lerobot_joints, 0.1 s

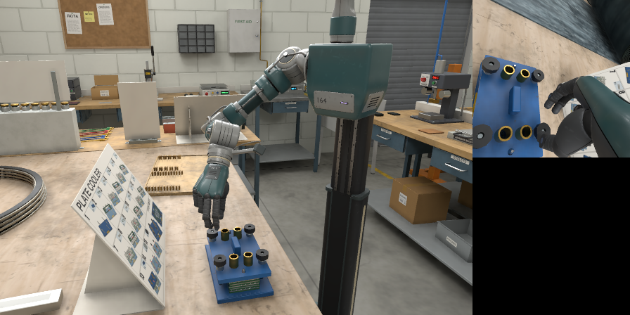R joints 39 34 -52 107 35 -69 27, 542 -39 123, 2 1 -100, 88 47 2, 36, tips 15 21 124, 24 72 125, 6 72 125, -10 41 64, -22 40 57. Torso joints 874. Base. Camera 1042 529 545, -67 -67 -32, -71 71 0
{"j1.pos": 39.0, "j2.pos": 34.3, "j3.pos": -51.9, "j4.pos": 106.7, "j5.pos": 34.9, "j6.pos": -68.9, "j7.pos": 27.0, "grip.pos": 37, "thumb_x.pos": 14.7, "thumb_y.pos": 21.4, "thumb_z.pos": 123.9, "index_x.pos": 23.6, "index_y.pos": 72.1, "index_z.pos": 125.4, "middle_x.pos": 6.3, "middle_y.pos": 71.9, "middle_z.pos": 125.3, "ring_x.pos": -10.0, "ring_y.pos": 41.1, "ring_z.pos": 64.2, "little_x.pos": -21.6, "little_y.pos": 39.6, "little_z.pos": 57.4, "t1.pos": 873.9, "forward.pos": 0.0, "left.pos": 0.0, "turn_left.pos": 0.0}

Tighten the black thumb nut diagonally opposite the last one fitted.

{"j1.pos": 40.8, "j2.pos": 28.0, "j3.pos": -53.9, "j4.pos": 106.1, "j5.pos": 31.0, "j6.pos": -73.2, "j7.pos": 30.3, "grip.pos": 37, "thumb_x.pos": 15.0, "thumb_y.pos": 21.1, "thumb_z.pos": 123.9, "index_x.pos": 23.6, "index_y.pos": 71.9, "index_z.pos": 125.4, "middle_x.pos": 6.3, "middle_y.pos": 71.7, "middle_z.pos": 125.1, "ring_x.pos": -10.0, "ring_y.pos": 41.2, "ring_z.pos": 65.0, "little_x.pos": -20.9, "little_y.pos": 39.5, "little_z.pos": 59.1, "t1.pos": 873.8, "forward.pos": -0.1, "left.pos": 0.1, "turn_left.pos": 0.0}
